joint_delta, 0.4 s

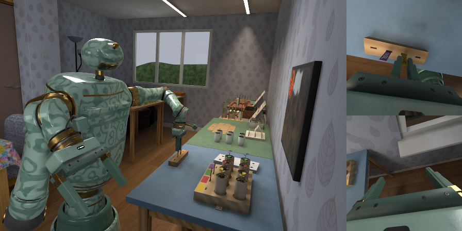R joints 32 31 30 137 150 164 111, 455 -408 242, 71 1 -70, 0 -100 -1, 110. L joints 116 83 -121 135 107 -92 80, 349 344 79, 0 0 -100, 0 -100 0, 16. Torso joints 255. Base. Camera 730 -740 502, -36 91 -20, 93 37 5

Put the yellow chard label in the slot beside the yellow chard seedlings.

R499498500499499498499500 L578441519491616443556497 B500500500
